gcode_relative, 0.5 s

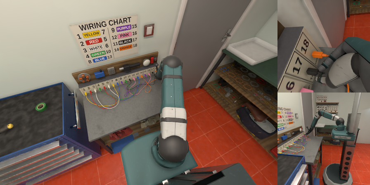R 734 -252 48, 76 33 -56, 7 -90 -43, 0, tips 12 38 124, 16 58 126, 6 44 68. Base. Camera 10 149 828, 57 -19 -80, -32 -95 0

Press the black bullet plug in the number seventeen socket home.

G91 G1 X-35.9 Y-10.8 Z32.3 A0.0 B0.0 C-2.3 S13.9
M100 (thumb) 0.8 -7.2 -0.1
M100 (index) -1.1 7.8 0.2
M100 (middle) 0.0 -0.1 2.1
M100 (base) 0.2 0.0 0.0
